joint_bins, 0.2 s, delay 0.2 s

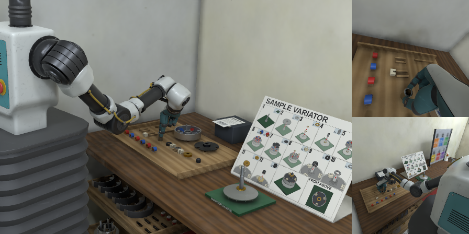R joints 41 -11 65 23 -83 -36, 590 -23 42, -15 14 -98, 68 73 0, 8, tips 15 31 124, 15 63 125, 7 45 63, -10 42 56, -22 41 51. Torso joints 398. Base. Camera -815 -1319 761, 71 62 -32, 67 -74 4

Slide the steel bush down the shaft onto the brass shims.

113 134 166 121 118 155 0 128 128 128 128 128 128 128 128 128 128 128 128 128 128 128 128 128 128 128
